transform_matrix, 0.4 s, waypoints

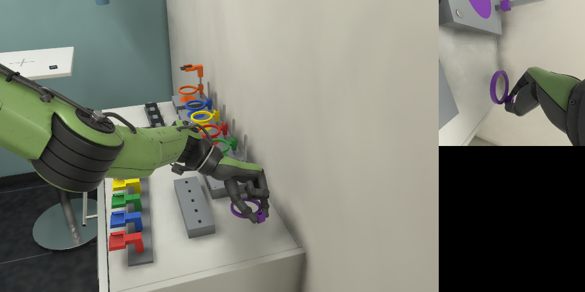R 226 -707 71, -62 -43 -65, 58 -81 -2, 5, tips 15 33 124, 16 61 125, 7 45 62, -11 43 56. Base. Camera -338 -652 602, 84 4 -54, 5 -100 0
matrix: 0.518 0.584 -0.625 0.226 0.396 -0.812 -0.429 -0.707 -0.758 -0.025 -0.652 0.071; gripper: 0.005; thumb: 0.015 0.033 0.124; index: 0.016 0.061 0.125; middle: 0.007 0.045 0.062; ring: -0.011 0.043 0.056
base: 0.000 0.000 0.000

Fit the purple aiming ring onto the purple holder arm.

matrix: 0.231 0.863 -0.450 0.300 0.535 -0.499 -0.682 -0.693 -0.813 -0.084 -0.577 0.126; gripper: 0.000; thumb: 0.016 0.044 0.121; index: 0.018 0.050 0.122; ring: -0.011 0.043 0.055
